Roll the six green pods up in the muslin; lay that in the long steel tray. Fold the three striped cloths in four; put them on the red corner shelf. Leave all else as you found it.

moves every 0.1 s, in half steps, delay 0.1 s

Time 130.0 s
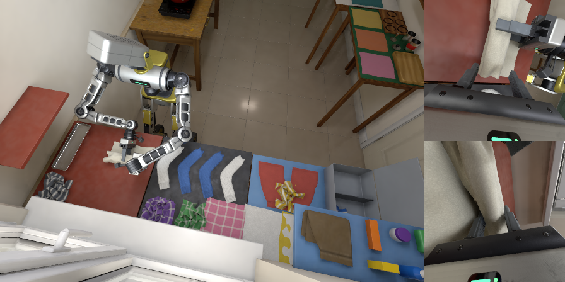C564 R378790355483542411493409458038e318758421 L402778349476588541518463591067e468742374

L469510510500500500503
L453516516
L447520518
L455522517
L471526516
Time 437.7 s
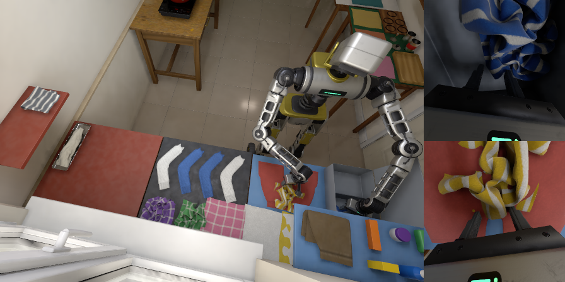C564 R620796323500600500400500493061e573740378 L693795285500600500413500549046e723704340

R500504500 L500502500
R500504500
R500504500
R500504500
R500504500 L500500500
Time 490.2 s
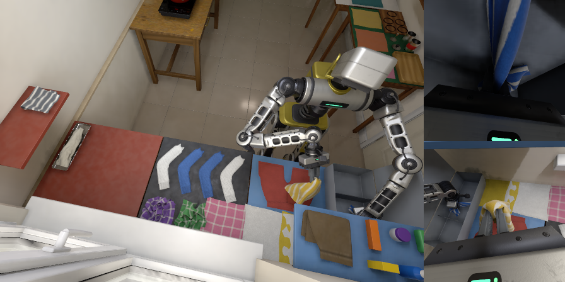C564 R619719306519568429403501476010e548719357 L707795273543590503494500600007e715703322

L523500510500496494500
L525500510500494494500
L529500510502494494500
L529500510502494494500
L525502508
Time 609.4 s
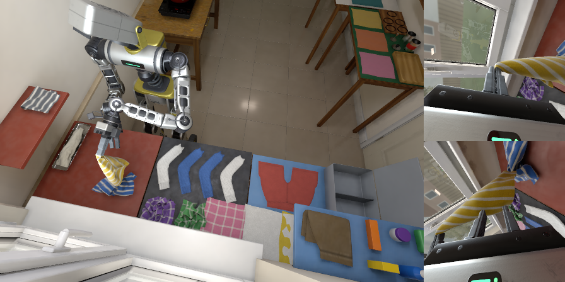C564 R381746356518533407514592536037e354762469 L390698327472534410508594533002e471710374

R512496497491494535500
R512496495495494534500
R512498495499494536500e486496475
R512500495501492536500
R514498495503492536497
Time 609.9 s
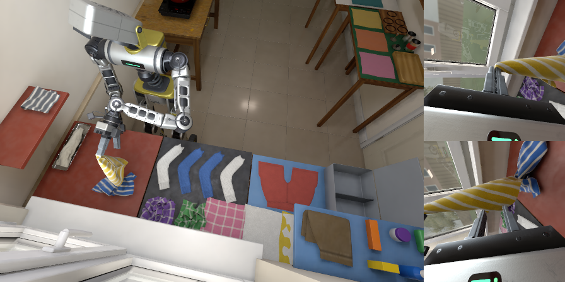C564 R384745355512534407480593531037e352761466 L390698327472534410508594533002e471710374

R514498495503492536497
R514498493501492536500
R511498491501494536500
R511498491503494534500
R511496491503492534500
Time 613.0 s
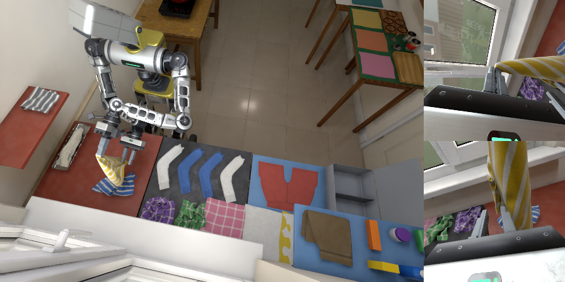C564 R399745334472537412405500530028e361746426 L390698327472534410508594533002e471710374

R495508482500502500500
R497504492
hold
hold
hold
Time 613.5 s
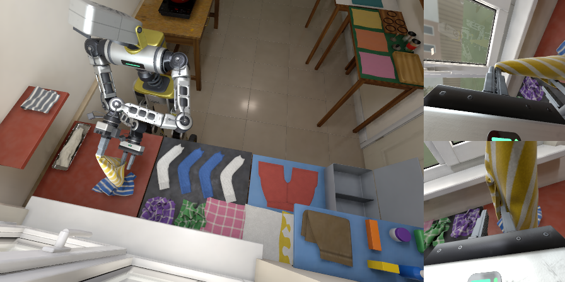C564 R398747329470537412405500532028e362745425 L390698327472534410508594533002e471710374

hold
hold
hold
hold
hold
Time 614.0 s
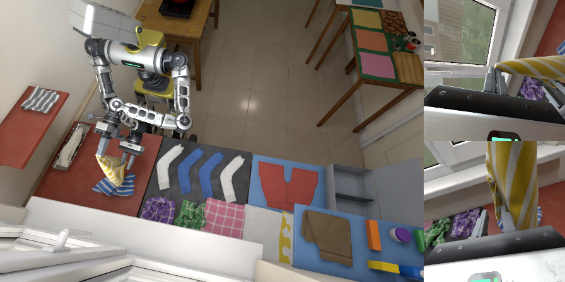C564 R398747330471537412405500532028e362745425 L390698327472534410508594533002e471710374

hold
hold
hold
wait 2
R496500498500500500473
R494500498
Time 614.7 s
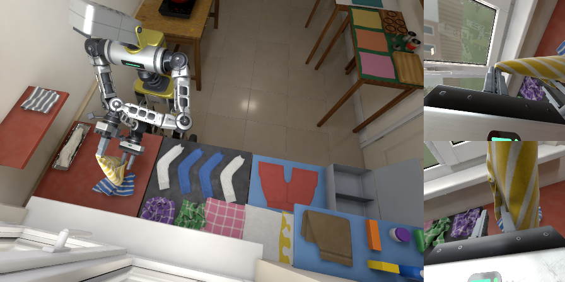C564 R398747330471537412405500532028e362745425 L390698327472534410508594533002e471710374

hold
hold
hold
hold
hold
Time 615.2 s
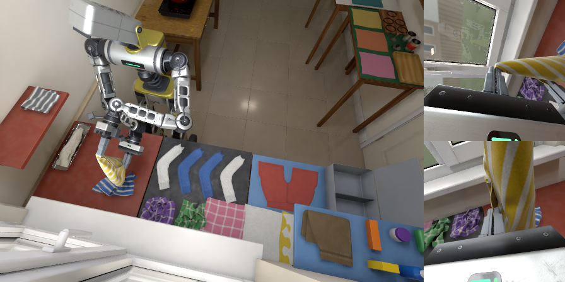C564 R397747329471537412405500532002e361745425 L390698327472534410508594533002e471710374

hold
hold
hold
hold
hold
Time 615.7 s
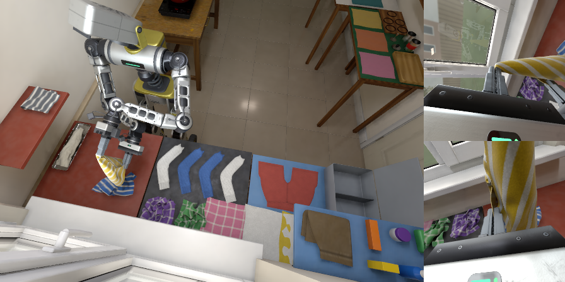C564 R397747329471537412405500532002e361745425 L390698327472534410508594533002e471710374

hold
hold
hold
hold
R499498510500496504500 L502502500506498504500
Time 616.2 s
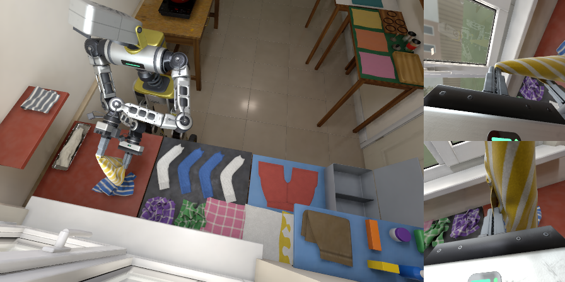C564 R397747329471537412405500532002e361745425 L390698327472534410508594533002e471710374

R499496520503492510500 L502504498513496509500
R498496530503488516500 L502506498521492514500
R499496536503484520500e465508509 L504506498525490516500
R499496538506484522500 L506508498527488518500
R497492536506484522500 L508508497529488518500
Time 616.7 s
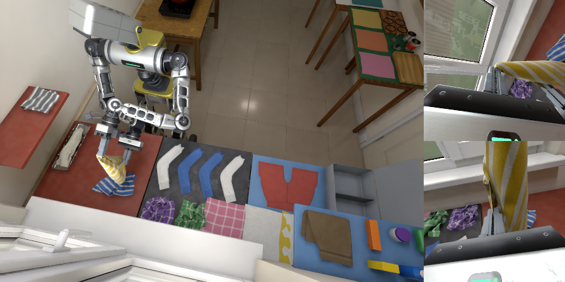C564 R397746336475536410403489522002e356747427 L390699327473544415497588547002e468710374

R494492533506484522500 L512508497529490518500
R490492531504484522500 L514510497527490518500
R488490525504484522500 L514510497527488518500
R487490519506484522500 L512508497527488518500
R487490515506484522500 L514508497527490518500
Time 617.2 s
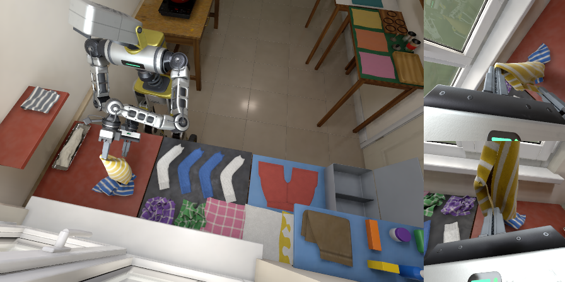C564 R395744345482536408406468507002e346748430 L394702326472561426476570567002e466712374

R487490513506482522500 L518508499527490518500
R485488511504482522500 L520508499529488518500
R483488509504484522500 L520508497529488516500
R483488509506484522500e460478495 L518508497527490516500
R481488511506484522500 L520508499527490518500
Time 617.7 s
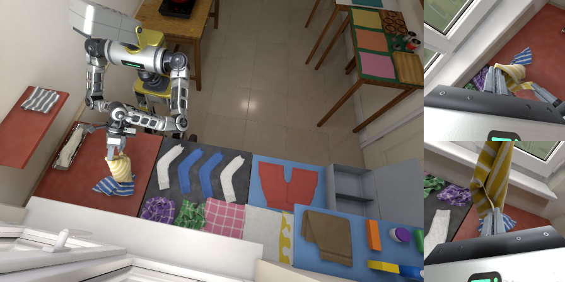C564 R390741348489537408415449490002e336745430 L398704325467574442458544580002e465713375

R481488511506484522500 L520508499527488518500
R483488509503484520500 L520508497527488516500e508500499
R486492507503488516500 L516504497521492514500e512498499
R490494505503492512500 L512502497515494511500e512498499
L506502500e508498499
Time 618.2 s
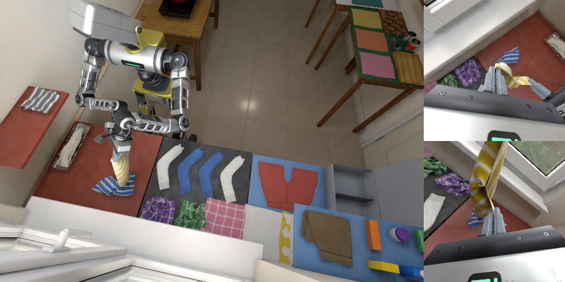C564 R386738351495539408428434476002e326739429 L403706325460581458446516582002e467714375

R498500502500498502500
hold
R500500500
hold
hold
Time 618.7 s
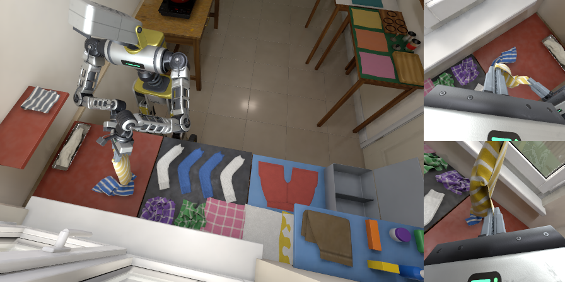C564 R385737352496540408431433474002e324738429 L404706325459581459444513582002e468714375

Re506508506
Re524532522
Re541550537
Re551554542
Re557550544
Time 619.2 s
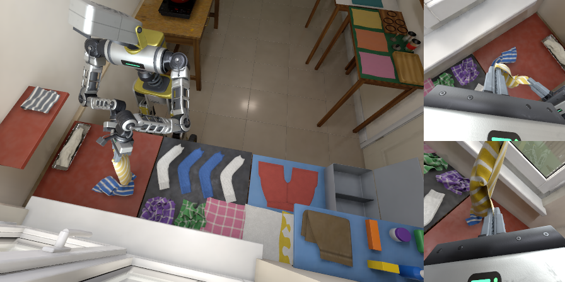C564 R385737351496540408431433474002e329745434 L404706325459581459444513582002e468714375

Re564544545
Re570540545
Re573534545
Re577528544
Re573518539
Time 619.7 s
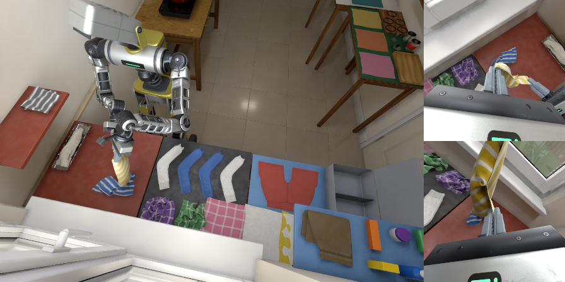C564 R385737351496540408431433474002e347756446 L404706325459581459444513582002e468714375

hold
hold
hold
hold
hold
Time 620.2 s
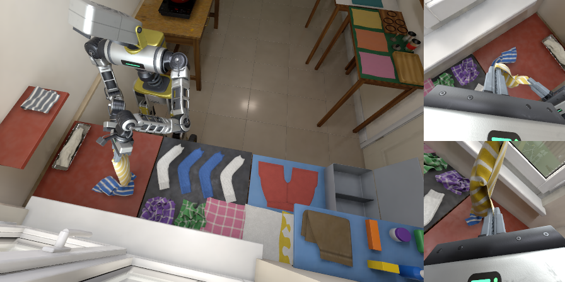C564 R385737351496539408431432474002e356759451 L404706325459581459444513582002e468714375

hold
hold
hold
hold
hold
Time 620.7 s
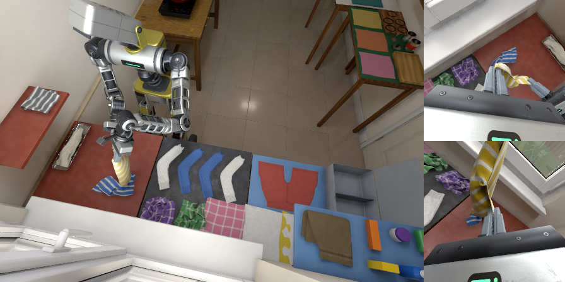C564 R385737351496539408431433474002e356759451 L404706325459581459444513582002e468714375

hold
hold
hold
hold
hold
R490500503500498504500 L500510504508498505500e512502501
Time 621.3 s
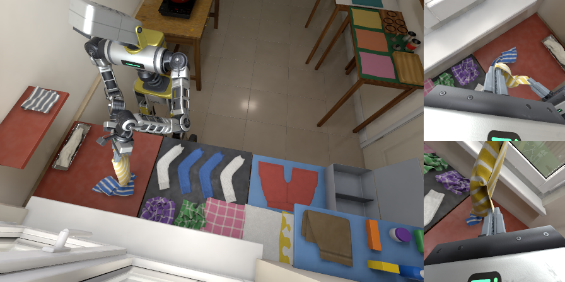C564 R385737351496539408431433474002e356759451 L404706325459581459444513582002e468714375

R480498503503494508500 L503520510517494511500e520504503
R470498504503492510500 L505532516523490514500e519518509
R462498507503490512500 L505538520527490516500
R458498507503488514500 L503540520529490518500
R460498507503488514500 L503540520530488520500
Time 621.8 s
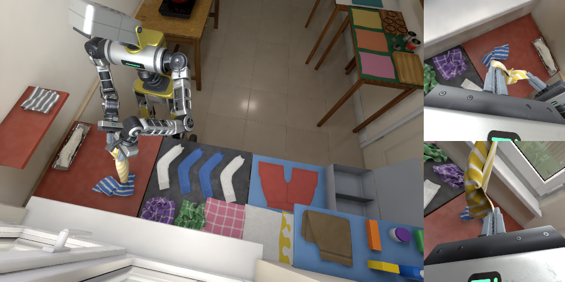C564 R378737353499541409439427468002e349758451 L405714328451583472438490578002e471718377

R460498507503490514500 L505540520530488520500
R460498507503490514500 L505538520529488518500
R462496505503490514500 L503534520529488518500
R466494503503488516500 L501532518529490518500
R468490498503486520500 L501530516529490518500
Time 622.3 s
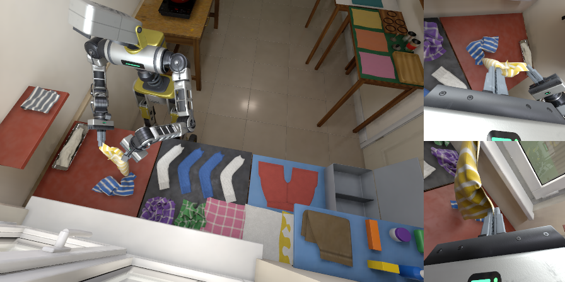C564 R367736354503544410453421460002e335755453 L406724334439578489435458563002e473728383

R467488494506482524500 L499528516530488520500
R471486490506480526500 L499522516530488520500
R475484488506480526500e458470477 L499518512529490518500
R481484491506484522500 L499514508523492514500
R487490493503488514500 L498510506515494509500
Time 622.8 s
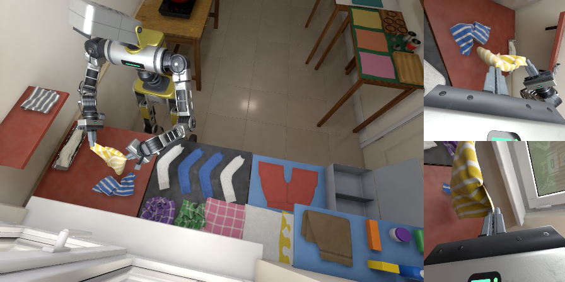C564 R359732352507549413480416450002e321748448 L406731338426567502439432541002e473736388

R494496496501494508500 L500504504506496504500
L500500502
hold
hold
hold
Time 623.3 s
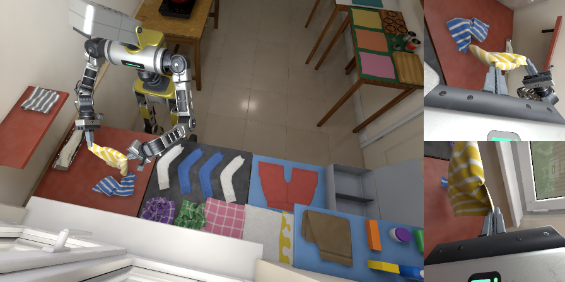C564 R358731352508550414486415449002e318745447 L406731339424565503440429537002e473737390

hold
hold
hold
hold
hold
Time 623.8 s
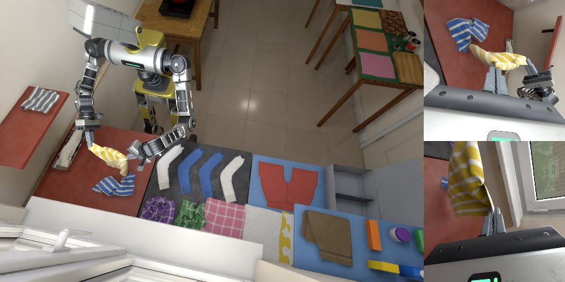C564 R358731352508550414486415449002e318745447 L406731339424565503440429537002e473737390

hold
hold
hold
hold
hold
L504500498
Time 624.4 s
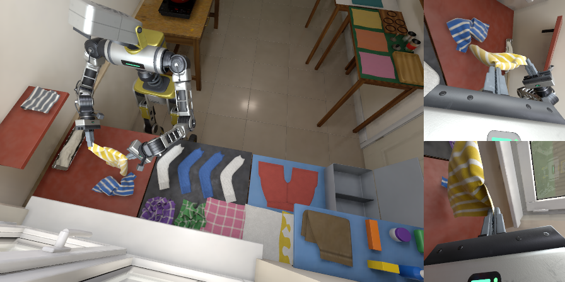C564 R358731352508550414486415449002e318745447 L406731339424565503440429537002e473737390

L510500497
L512500497
L510500497
L510500497
L512500497
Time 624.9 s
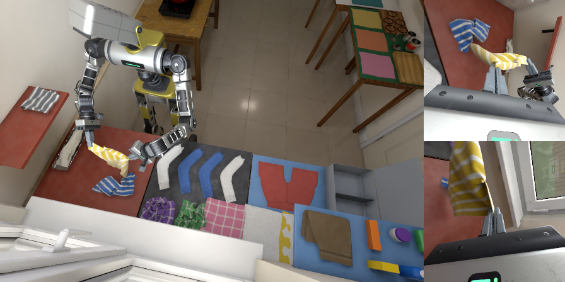C564 R358731352508550414486415449002e318745447 L408731338424565503440429537002e474737390

L512500497
L512500497
L510500497
L510500497
L508500497
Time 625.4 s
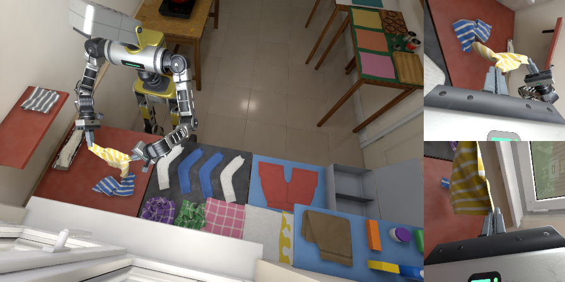C564 R358731352508550414486415449002e318745447 L411731337424565503440429537002e475737390

L508500497e514496499
L508500497e520492499
L510500497e518494499
R500500500 Le510496499
hold
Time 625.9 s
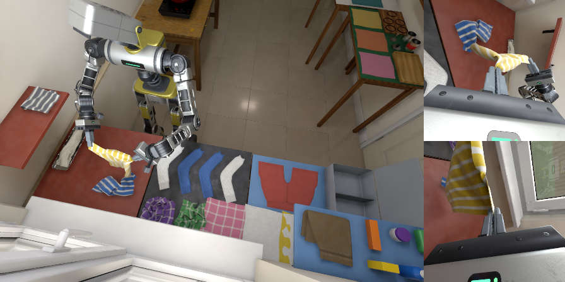C564 R358732352508550414486415449002e318745447 L413731336424565503440429537002e479736390

hold
hold
hold
hold
hold
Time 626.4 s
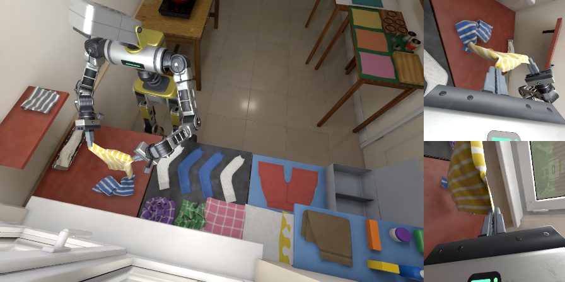C564 R358731352508550414486415449002e318745447 L413731336424565503440429537002e479735390

hold
hold
hold
hold
hold
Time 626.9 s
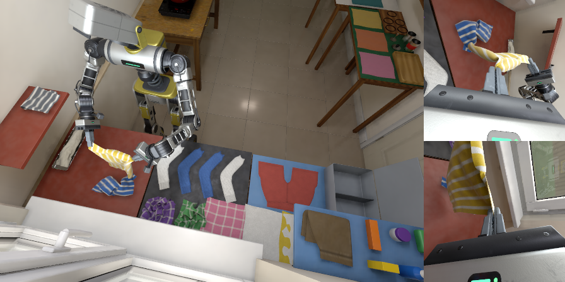C564 R358731352508550414486415449002e318745447 L413731336424565503440429537002e479735390

hold
hold
hold
hold
hold
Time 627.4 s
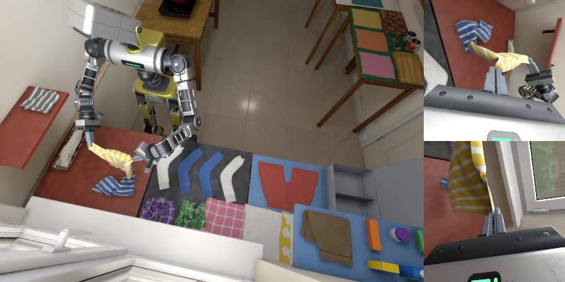C564 R358731352508550414486415449002e318745447 L413731336424565503440429537002e479735390

hold
hold
L500500500508498503500
L500500502517494509500
L500500502525492512500
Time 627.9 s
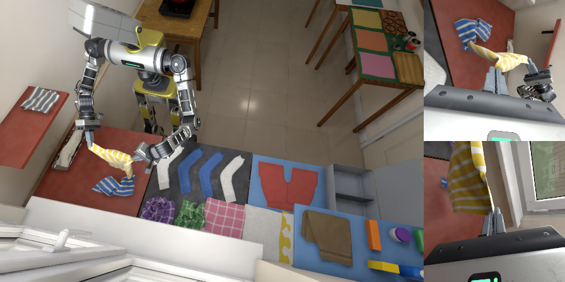C564 R358731352508550414486415449002e318745447 L413731336423563505441426533002e479735390

L500502502529490512500
L500502500531488514500
L498500502531488514500
L498500502531490514500
L500500500531490514500
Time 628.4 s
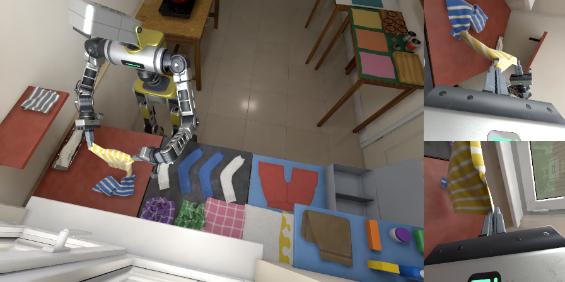C564 R358731352508550414486415449002e318745447 L413731337415551513450414505002e477738391

L500500500531488514500
L500500500531488514500
L500500500531488514500
L500500500531490514500
L500500500531490514500
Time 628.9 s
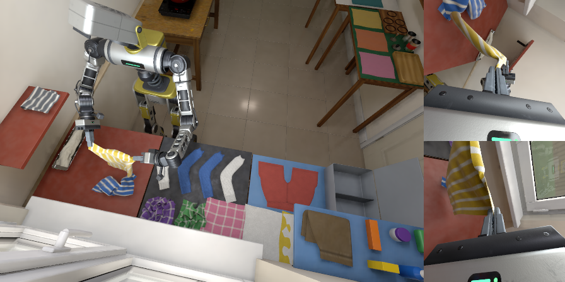C564 R358731352508550414486415449002e318745447 L413732337407534516463411473002e475740393

L500498500531488514500
L500500498531488514500
L500498498531488516500
L500500498533490516500
L502500498531490514500
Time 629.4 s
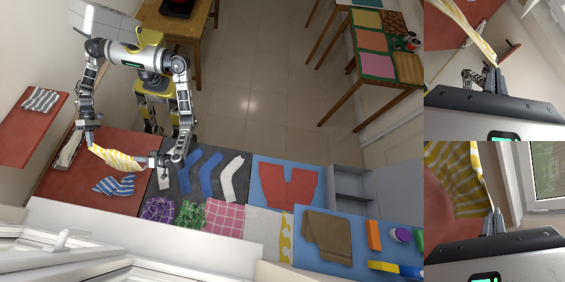C564 R358731352508550414486415449002e318745447 L413731337402516514479420444002e473744397

L502500498523492510500
L502500500517494507500
L500500500
hold
hold
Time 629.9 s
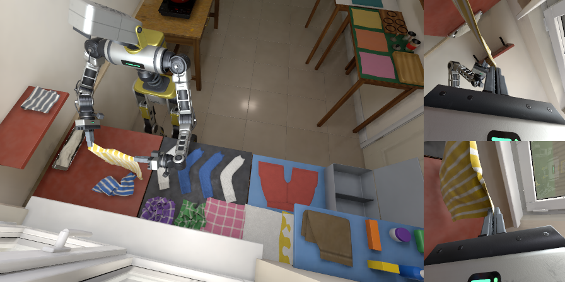C564 R358731352508550414486415449002e318745447 L413731336401507510488429430002e472747400

hold
hold
L502500498
L506500498
L508500499
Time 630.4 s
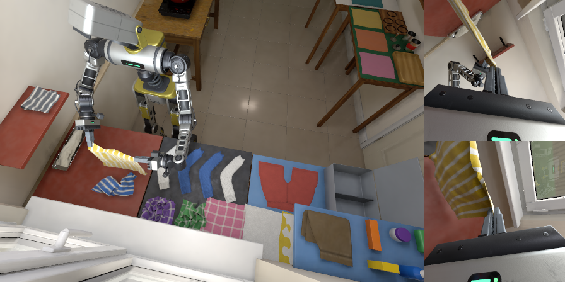C564 R358731352508550414486415449002e318745447 L414731336401507510488429430002e472746400

L508500499
L506500498
L506500498
L508500497
L508500497
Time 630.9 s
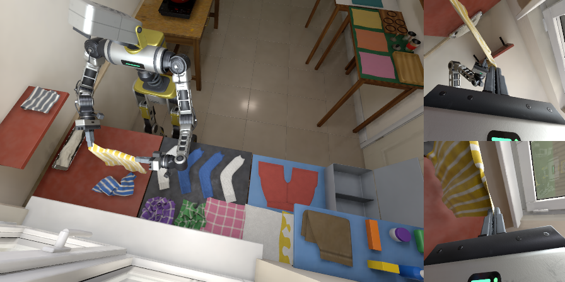C564 R358731352508550414486415449002e318745447 L415731336401507510488429430002e472746400

L508500497
L508500497
L508500497
hold
hold
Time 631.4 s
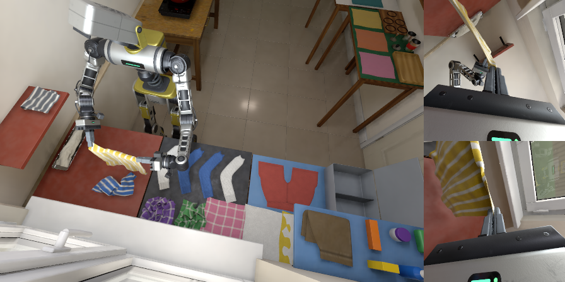C564 R358731352509550414486415449002e318745447 L417731336401507511488429431002e473746400

hold
hold
hold
hold
hold
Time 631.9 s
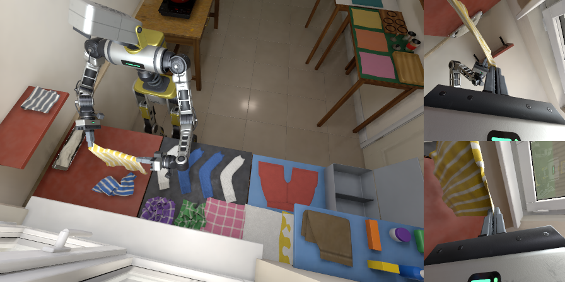C564 R358731352509550414486415449002e318745447 L417731336401507511488429431002e473746399

hold
hold
hold
hold
hold
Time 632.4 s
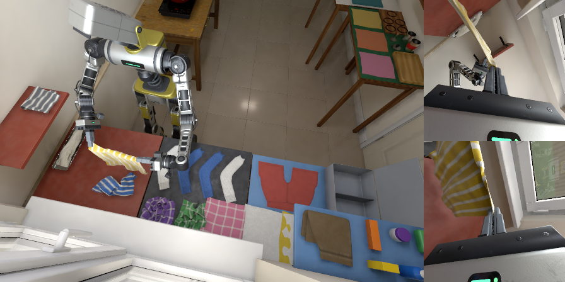C564 R358731352509550414486415449002e318745447 L417731336401507511488429431002e473746399

hold
hold
hold
hold
hold
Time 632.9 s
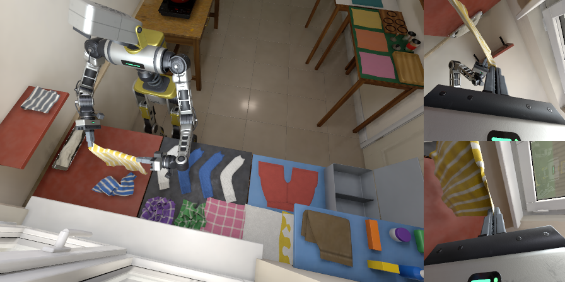C564 R359731352509550414486415449002e318745447 L417731336401507511488429431002e473746399

hold
hold
R488506495500504502500 L492508495496498496500
R479516490500506504500 L477516490491500493500
R471526488499510508500 L465524487487500491500
R467534488497512508500 L459534489483502487500
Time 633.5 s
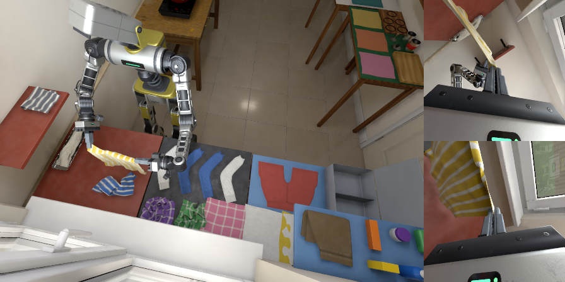C564 R356734350505550414486415449002e318745447 L413734334401510511485427434002e472745399

R474544498498508506500 L466546499479504484500
R485552509502504504500 L479552512477506482500
R495554520504502502500 L492554521477508482500
R504554526504502500500 L502554526479508482500
R506554530504500498500 L506554530481510483500
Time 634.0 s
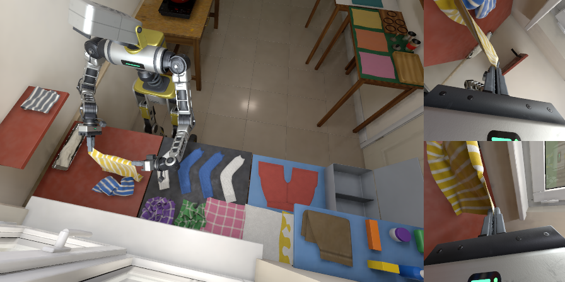C564 R351747352498551414487415449002e318747455 L407747336405528512470418451002e471746399

R508552531 L508552533483510485500
R508550533504498498500 L508550533483510485500
R509550535504498498500 L508550533483512485500
R511550535504498498500 L510550533483512487500
R511550535504498498500 L511550535485512487500
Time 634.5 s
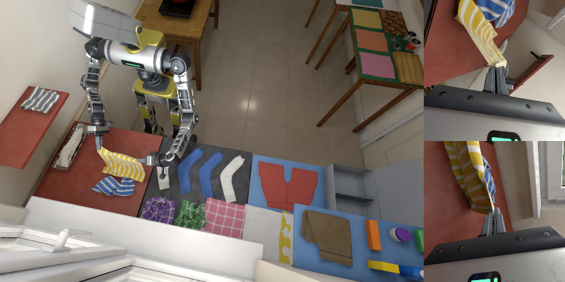C564 R353761361500554416485417447002e318750467 L409761345411543515454417469002e475750405

R511548535504498498500 L511548537485512487500
R511546537504498498500 L511546537483510487500
R511544539504498498500e509504545 L511544539485510487500
R511544541504498498500 L511544541487512489500
R511542543504498498500 L513542543487512489500
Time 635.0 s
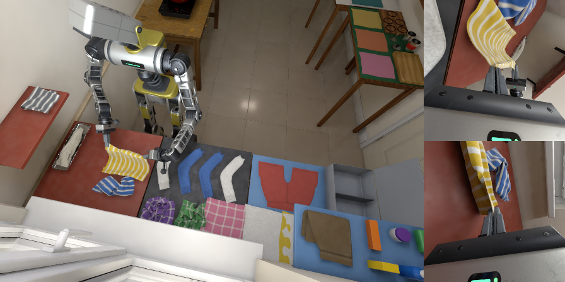C564 R357774372503557418484419444002e320751478 L412774356419556516442420487002e480753414

R511540545504498498500 L513540545487512489500
R514538547504498498500 L513538545487512489500
R514538547504498498500 L513536545487512491500
R514534547504498498500 L514534549489512491500
R514532549504498498500 L514532551491510491500
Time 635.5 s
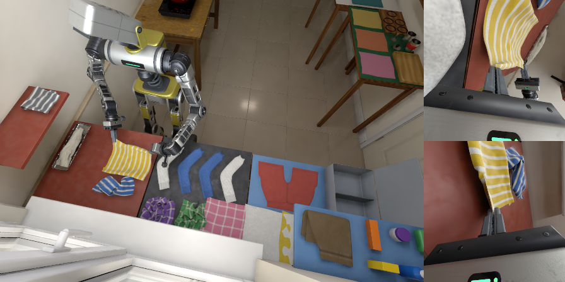C564 R360785384506559420484421441002e322749491 L416785369427566518434425504002e486756423

R514528551506498498500 L516530551491510493500
R514526553506498498500 L516528553491510493500
R514524553506498498500 L514526553491510493500e517502545
R514522553506500498500 L514522551491510493500
R511516541504500498500 L511516541494508494500
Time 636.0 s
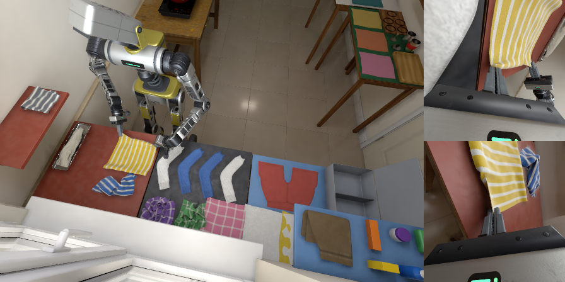C564 R364793399509563423483425437002e324746502 L420793383433572518429431516002e492756435

R510512527 L508512529496504496500
R505506514502500500500 L505508514
hold
L500500500
hold
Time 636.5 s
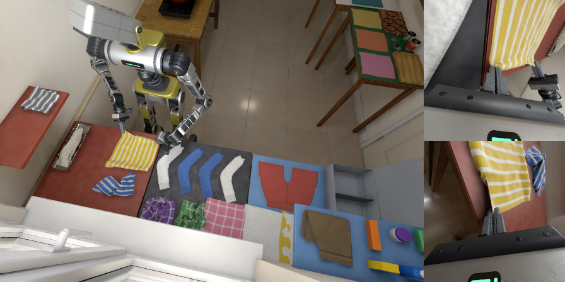C564 R365794404509564424482426435002e325744507 L421795389436574518428433520002e495756440

R500498498 L500496498
R497486486498500500500 L497486486504496504500
R492472471496502502500 L492472471507490508500
R487456455494504506500 L489456457511486511500
R486444445492504507500 L486444447513484513500
